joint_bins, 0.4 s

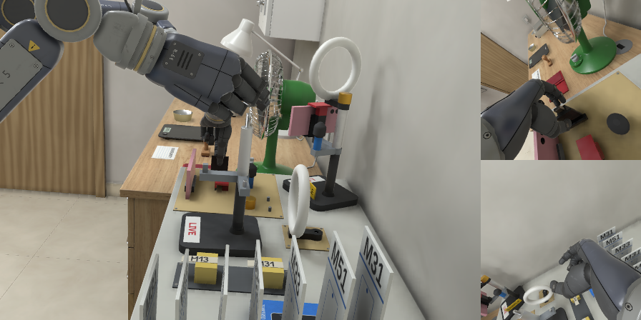R joints 21 53 -33 96 33 -71 76, 633 -70 326, 36 78 -50, 91 -42 0, 23, tips 15 20 125, 15 73 126, 7 44 74, -10 40 66, -21 39 59. L joints 44 86 -110 74 65 -97 137, 506 387 54, 0 0 -100, 23 -97 0, 34, tips 15 -23 124, 23 -71 125, 6 -72 125, -10 -40 66, -21 -39 60. Torso joints 584. Camera 733 -658 453, -15 92 -35, 98 20 9

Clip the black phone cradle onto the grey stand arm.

128 128 128 128 128 128 128 62 128 128 128 128 128 128 128 128 128 128 128 128 128 128 128 128 128 128 128 128 128 128 66 128 124 128 128 131 128 128 132 128 128 128 128 128 128 128 128
